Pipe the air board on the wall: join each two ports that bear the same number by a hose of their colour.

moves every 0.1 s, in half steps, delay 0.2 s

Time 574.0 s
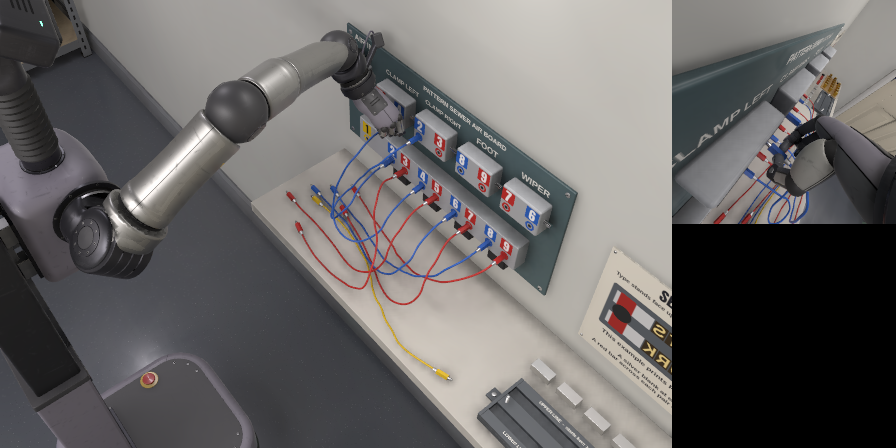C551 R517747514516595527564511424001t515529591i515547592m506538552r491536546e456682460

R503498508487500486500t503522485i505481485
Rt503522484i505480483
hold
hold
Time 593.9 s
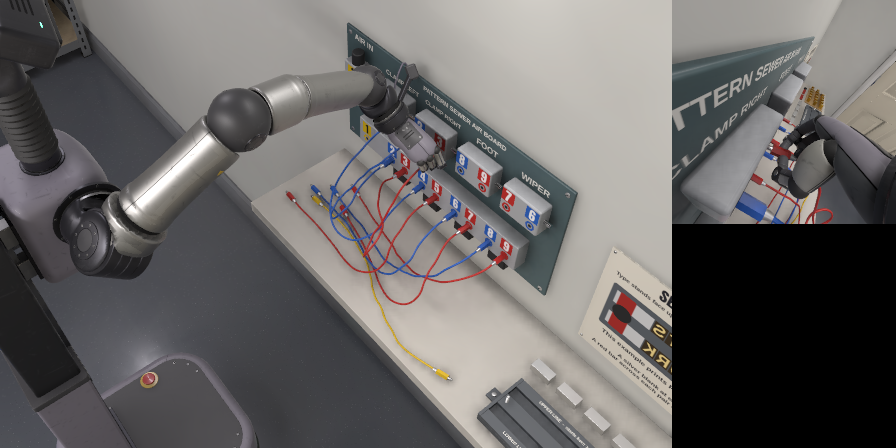C551 R536748492529591530556510418000t510531589i516546591m506538552r491537547e461680447

R503494516519498513500
hold
hold
hold
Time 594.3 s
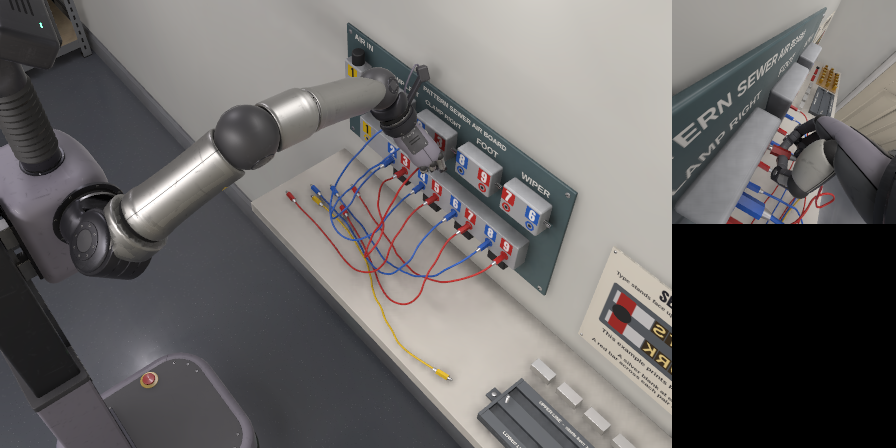C551 R535747492520588543554526420000t511531589i516546591m506538552r491537547e463681441

hold
hold
hold
hold
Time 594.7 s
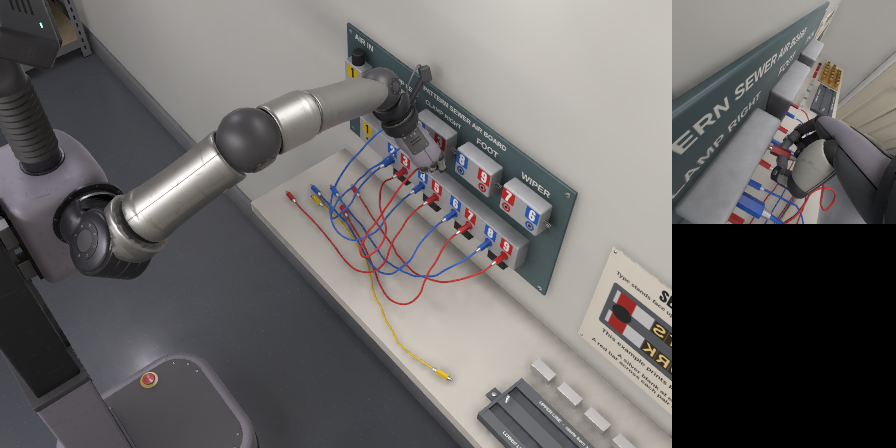C551 R535747493519588543554527420000t511531589i516546591m506538552r491537547e463681441

hold
hold
hold
hold
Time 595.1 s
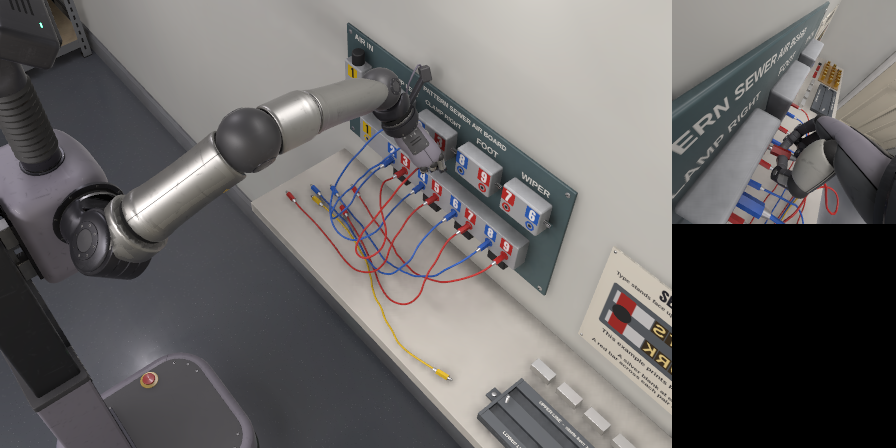C551 R535747493519588543554527420000t511531589i516546591m506538552r491537547e463681441

R503492518495500493500t508522485i506478480
R503492520487500486500t508524482i506476477
R503492520478498478500t509526481i507474476
R504492522473498474500t508526480
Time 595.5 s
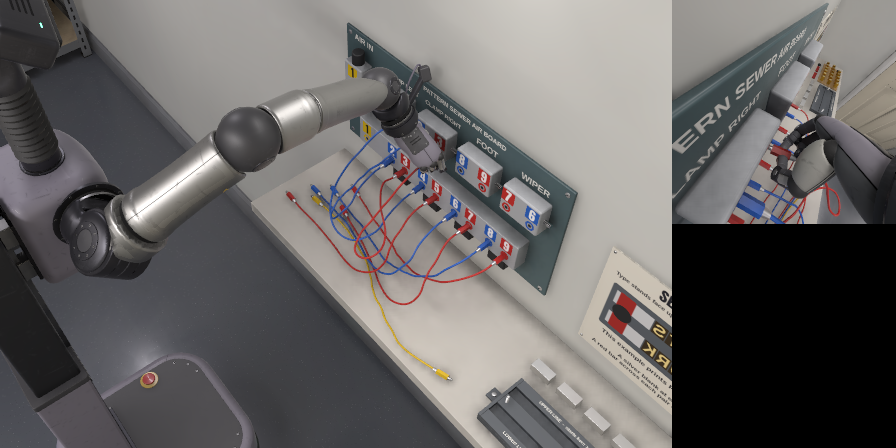C551 R535747493522589541554524419000t511531589i516546591m506538552r491537547e463681443

R504492522468498471500
R504494522467498471500
R503496520469498475500
R503496520476498480500
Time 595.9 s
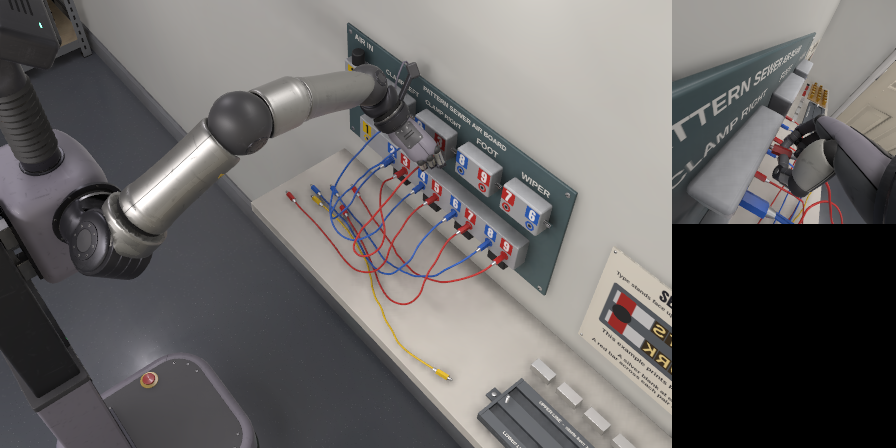C551 R536747493535590525556501417000t510533588i515548591m506538552r491537547e459680451

R503496520492498489500
R504496522508498501500
R506494523522498512500e508498478
R506494523532496519500e516498465
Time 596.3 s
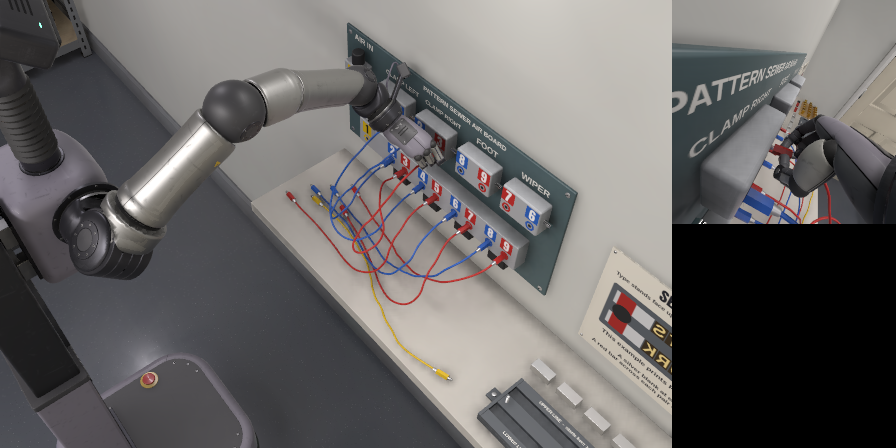C551 R536747493542589517556489418000t510534588i515549592m506538552r491537547e457681456

R506492523535496524500e521500456
R506492523537496524500
R508492523532498523500
R508492523527498517500
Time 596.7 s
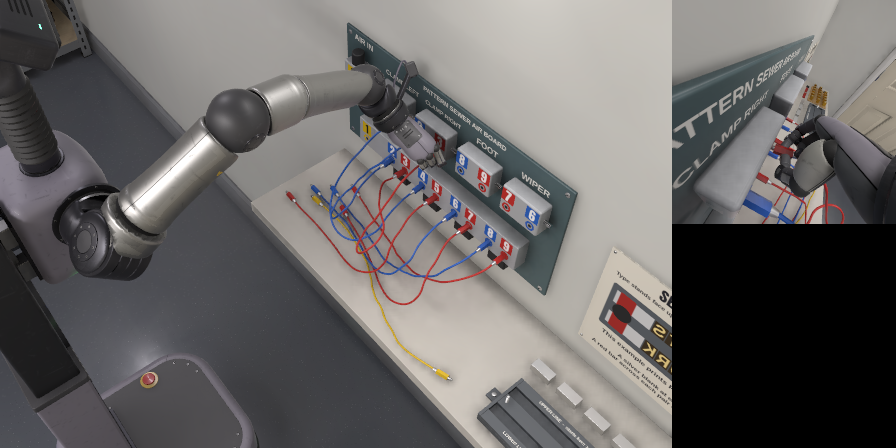C551 R536747493532589532556509417000t509534588i515549592m506538552r491537547e459680450

R506492521518498511500
hold
R506492521
hold
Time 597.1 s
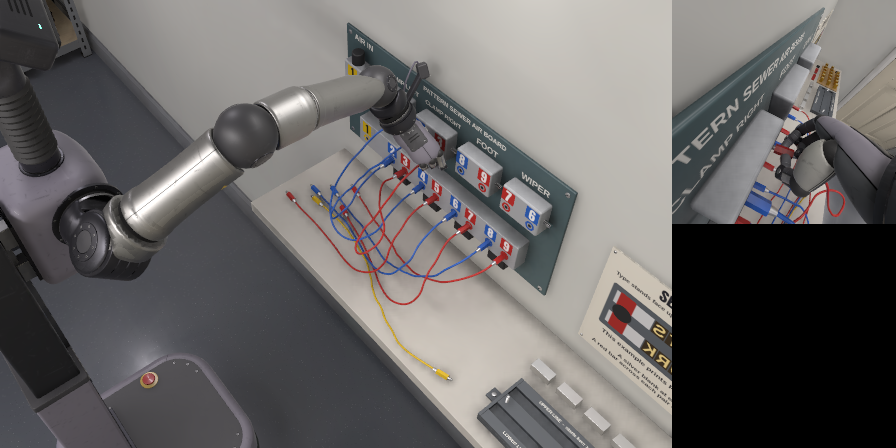C551 R536747494523587544553527420000t509535588i515550592m506538552r491537547e463681443

hold
hold
hold
hold
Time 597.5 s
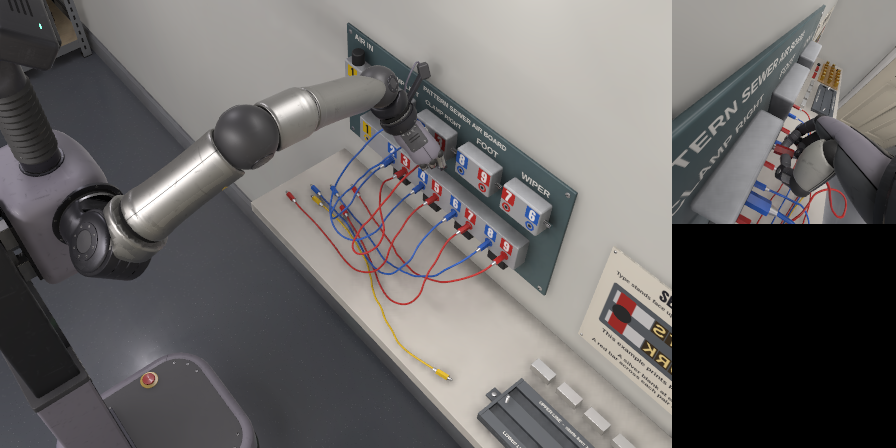C551 R536747494523587544553527420000t509535588i515550592m506538552r491537547e463681443

R503494518
R500496514
R498498511502496500500
R495500507500496500500
R498500511493496497500
R500500514484496493500
R503498518477498484500
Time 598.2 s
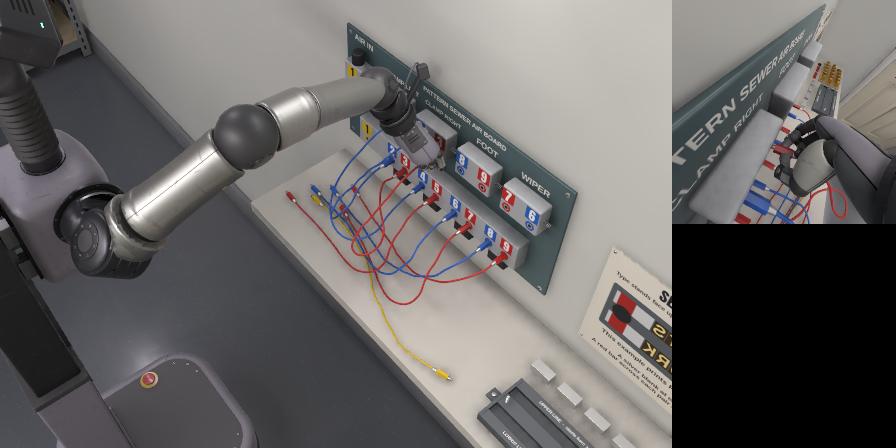C551 R535747494523587545554527420000t510534588i515550592m506538552r491537547e463680442

R503498520472498477500
R503498520469498473500
R503498520467498471500
R503498520469498473500t509523482i508470473
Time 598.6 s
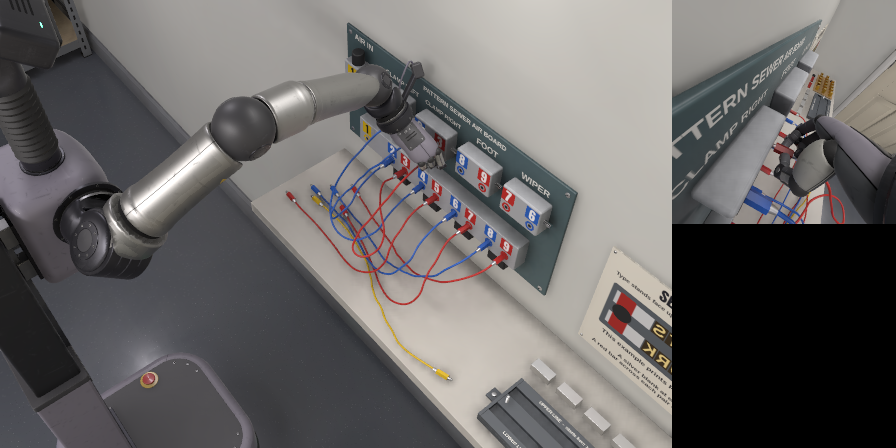C551 R535747494528589535555514418000t510535587i515550592m506538552r491537547e461680447

R503498520476498478500
R505498519490498490500
R505498517507498503500
R507496517521496515500
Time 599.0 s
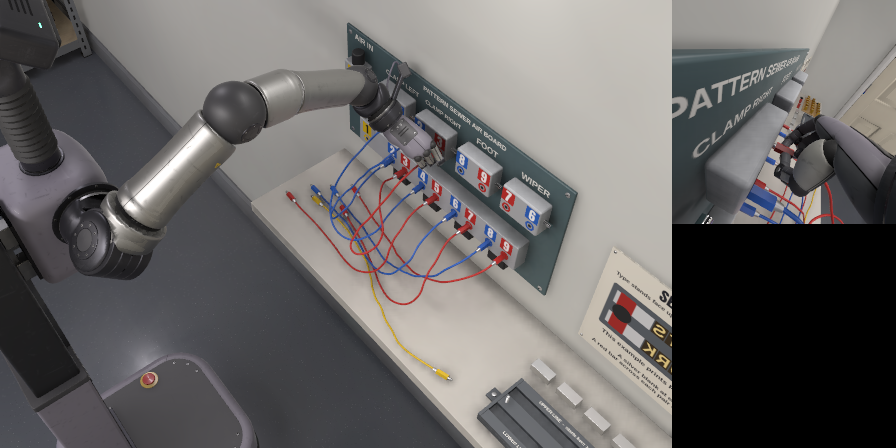C551 R536747494543589518556490417000t510536587i515551592m506538552r491537547e457681456

R507494517528496521500
R507494515533496525500
R507494517535498526500
R507494515533498525500
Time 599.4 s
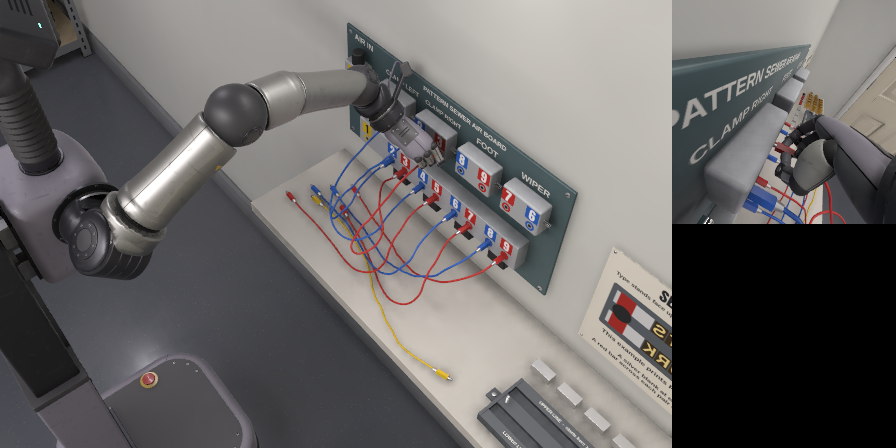C551 R536747494537589525556500417000t510536587i515551592m506538552r491537547e459680452

R504494513526498520500e516506467
R504494513516498511500
R502494514
R502494514504498501500
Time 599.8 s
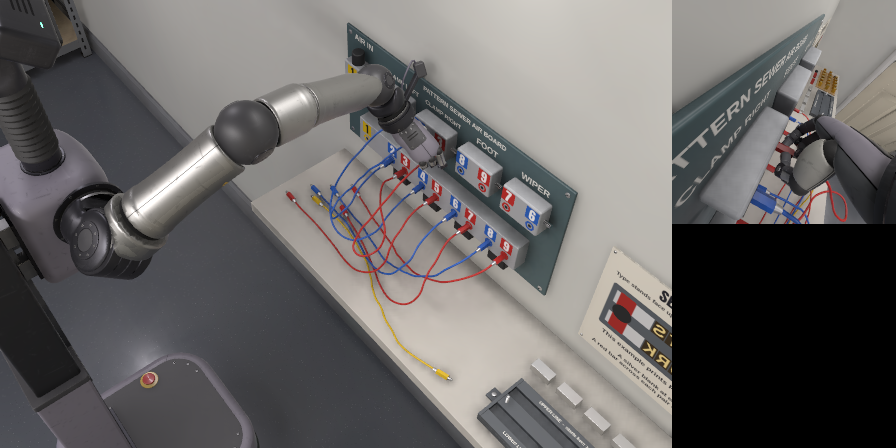C551 R536747495525588542554523419000t510536587i515551593m506538552r491537547e463681444

hold
hold
hold
R502492514495498493500
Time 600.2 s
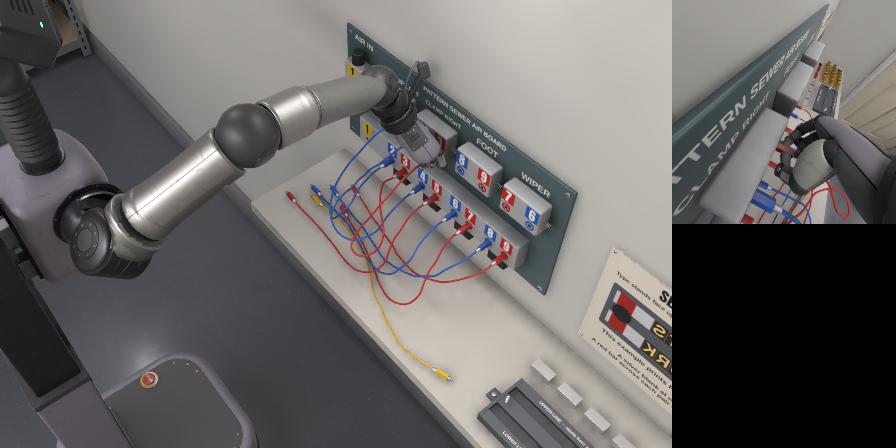C551 R536747495522587545554527420000t510536587i515551593m506538552r491537547e463681443

R505492515487498486500
R505492517478498478500
R505494519473498472500
R505494519468498471500
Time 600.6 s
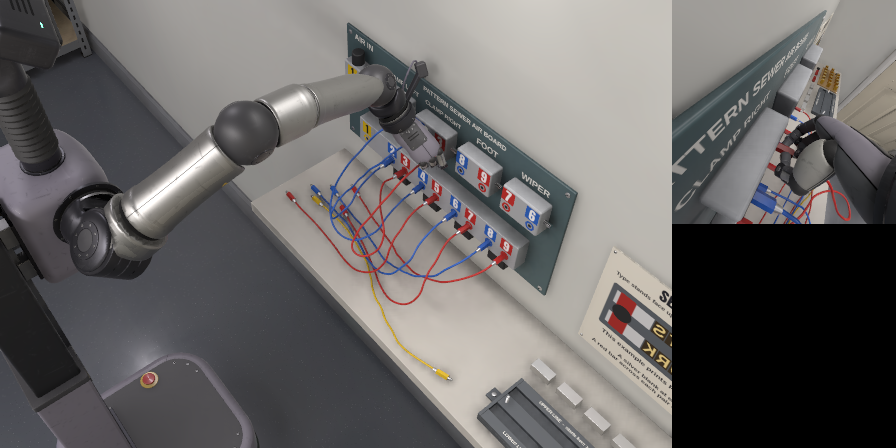C551 R536747495526588541555522419000t510536587i515551593m506538552r491537547e462681445

R505496519468498471500
R505496519471498473500
R507496519476498478500t509520484i509467470
R507494517483496485500
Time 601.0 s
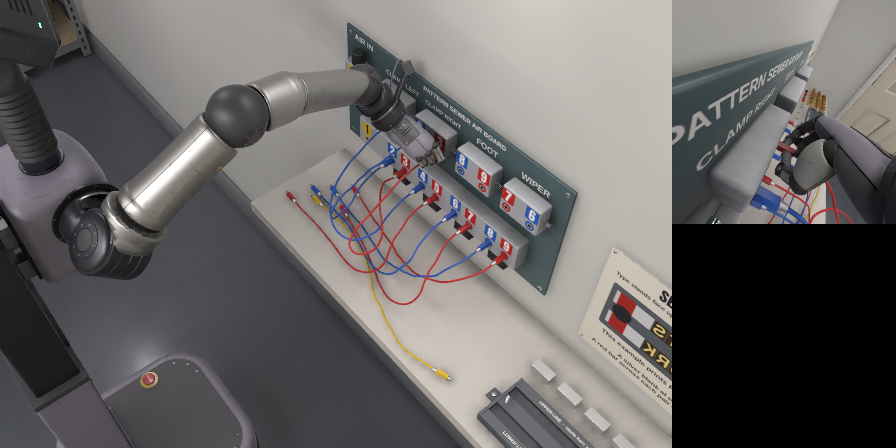C551 R536748495539589525556498417000t510537586i514553594m506538552r491537547e459681453

hold
hold
R507492517500498498500
hold
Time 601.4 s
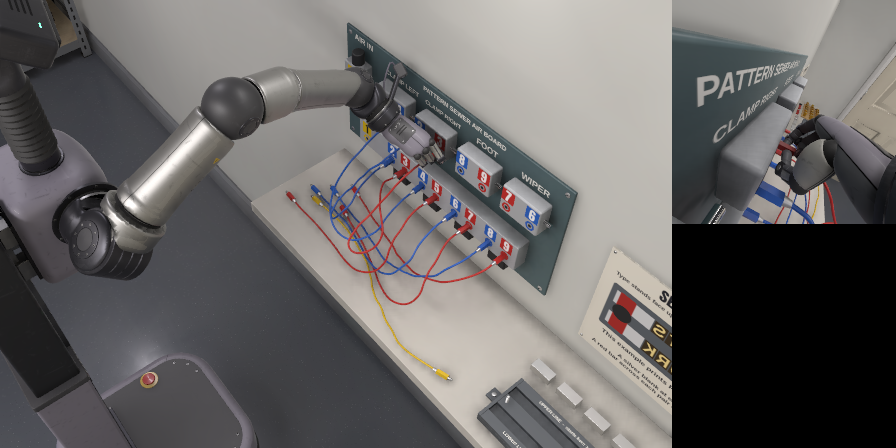C551 R536748495546587517556487418000t511538586i514553594m506538552r491537547e456681458

hold
hold
hold
hold
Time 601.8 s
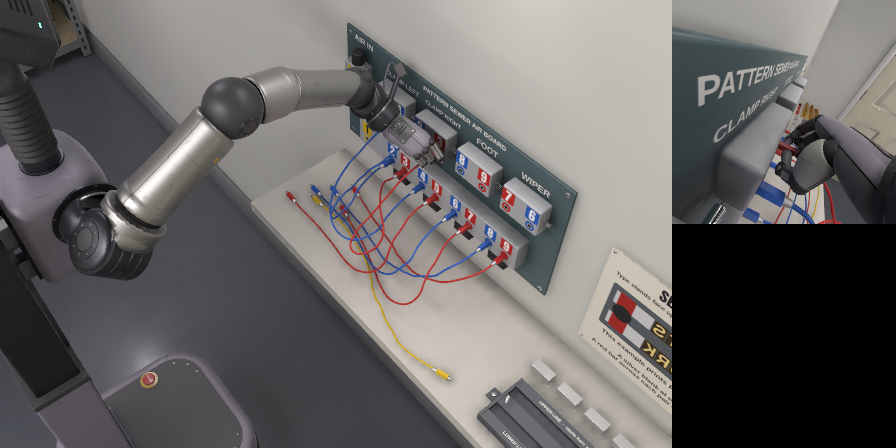C551 R536748495546587517556487418000t511538586i514553594m506538552r491537547e456682458

R507492515
R504494510
R501498504t508519486i508468472
R498498500t507513492i507473479m500500502r500499501
Rt504499501i503487492m500499506r500498505
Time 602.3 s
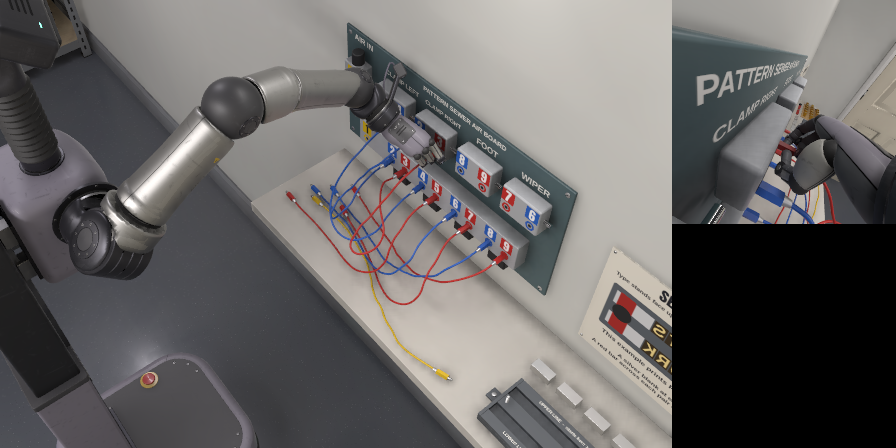C551 R536748495546587517556487418000t511537586i514553594m506538552r491537547e456681458

R498496502t503489505i501500498m500497507r500499506
Rt502488505i500503498m499499508r500498507
R494498499500496498500t501488504i499503497m499500506r500499506
R490498490502492498500t500494501m499501506r500499505
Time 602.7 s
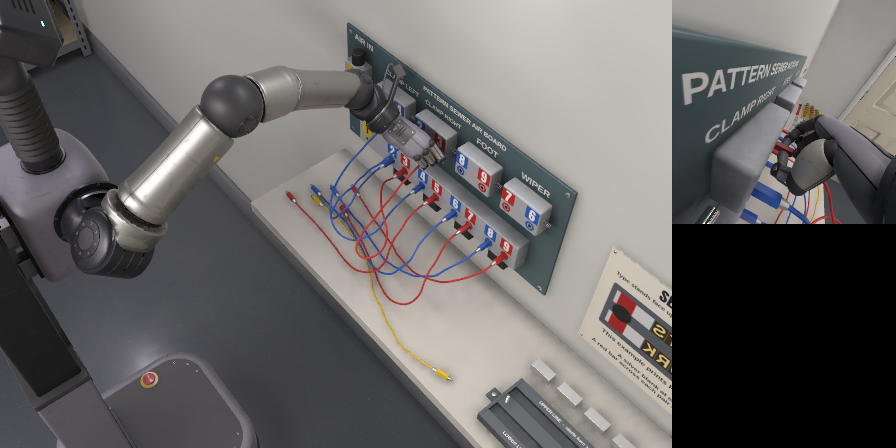C551 R536748494546587517556486418000t514531589i515553594m506536557r491535552e456680457

R488498480502490498500t500499500e487474484
R488498476502490498500m500501504r501500500
R491498481502494498500i500498500r500500498
Rm500501500
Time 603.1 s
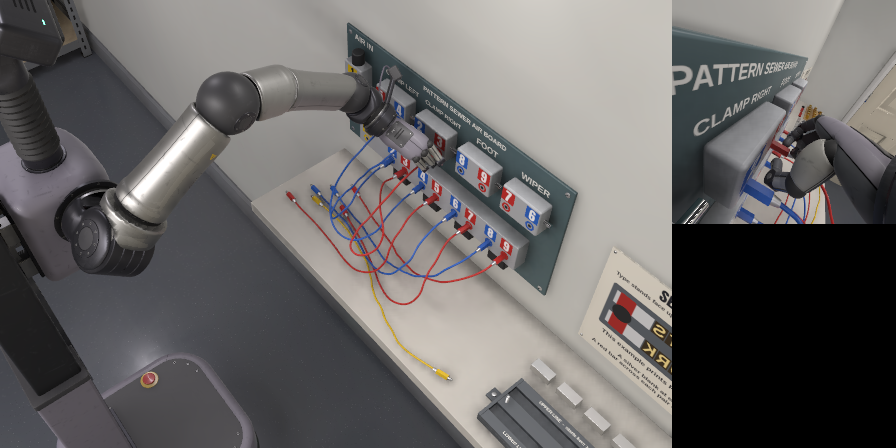C551 R535747493547586520559486421010t514524591i514556591m505536563r491534558e455678456

Rm500500499
Rm500500498
hold
hold
hold
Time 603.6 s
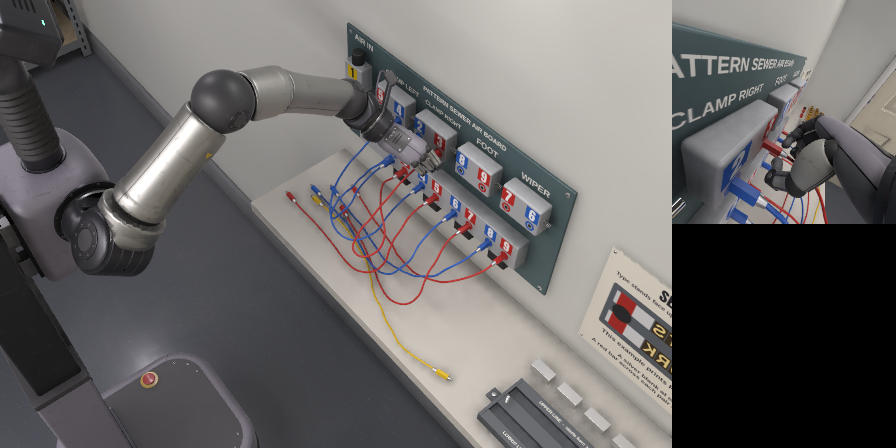C551 R534748491547586521561486422008t514525591i515554591m505537563r491534556e454675454

hold
R494492499t500499500i500501501
R489486496
R473474486500498500500i500501500
R456464479500496500500
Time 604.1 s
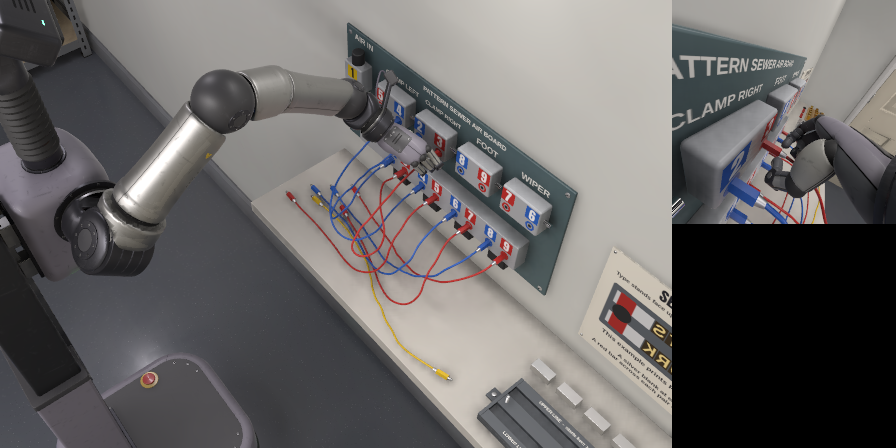C551 R534747491547586521561486422009t514524591i515555592m505537563r491534555e453675454

R433454479500488500500
R419448488500482500500
R410450506498470498500
R407456525496464499500
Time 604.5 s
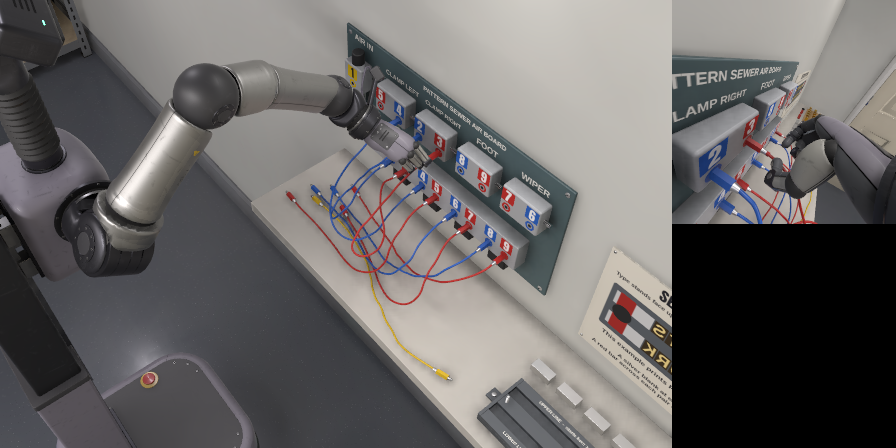C551 R527741488546586523564486424010t514524591i515555591m505537563r491534555e449669450

R404466543493458495500
R402474554493458493500
R399484562494456491500e437474501
R398492567494456489500
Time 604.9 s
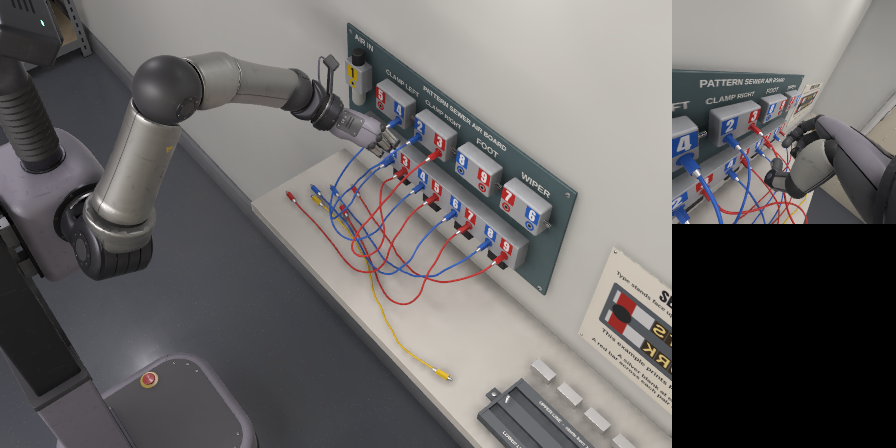C551 R511734493542586530578483440010t514524591i515555591m505537563r491534555e439660443

R400504568494456489500
R402516568496456489500
R410530567499456492500
R418540563499456494500
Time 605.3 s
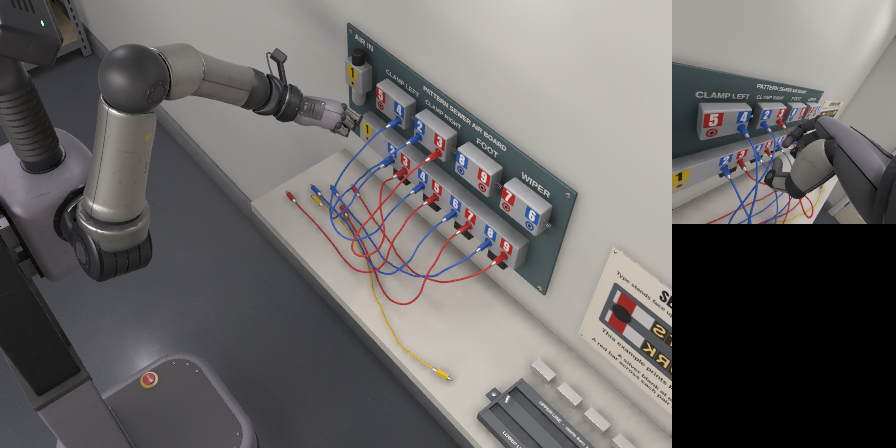C551 R494733504539584538589476462010t514524591i515555591m505537563r491534555e428656445

R429552557502456498500
R438560550502456500500
R448568542501456504500
R457574534501456506500
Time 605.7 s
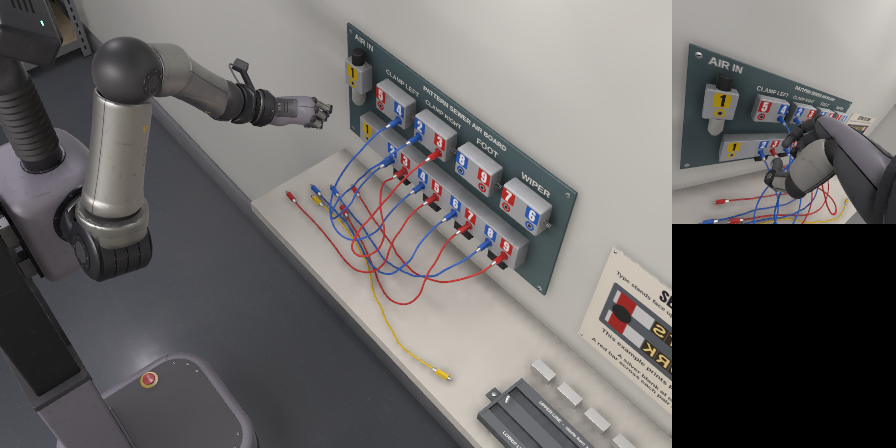C551 R480740515531583546595472486010t514524591i515555591m505537563r491534555e425657449

R468578528500456510500
R475582521500456510500
R484582515498456513500
R490582510498456513500
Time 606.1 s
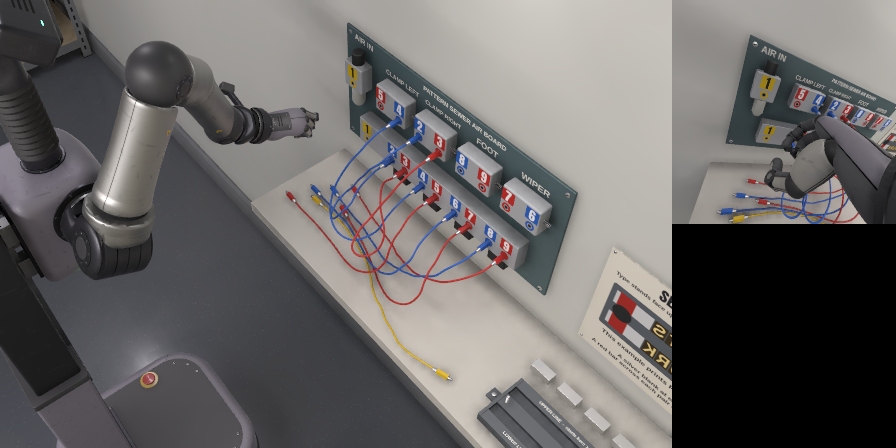C551 R473753521515584553596476511010t514524591i515555591m505537563r491534555e434661453

R495580507497456515500
R497580505497456515500
R498578502494458513500
R498578502494458513500
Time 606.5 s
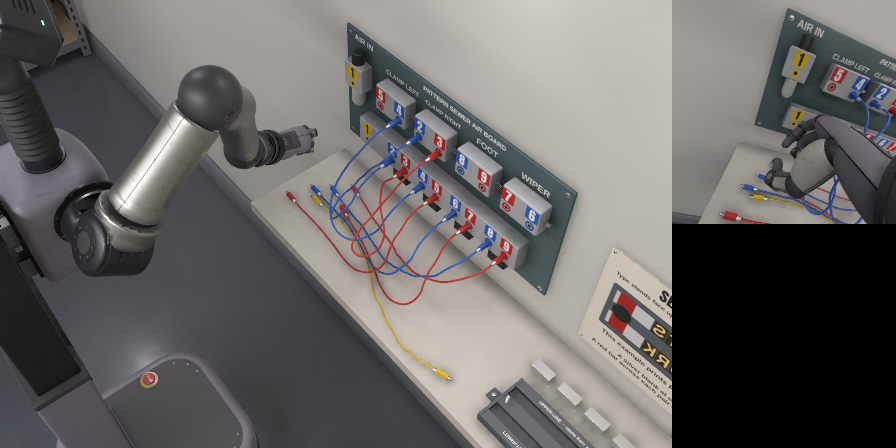C551 R470767523494585553592484536010t514524591i515555591m505537563r491534555e450671451

R498578502494458511500
R498578502494458511500
R500580500494458511500
R500582500495460509500
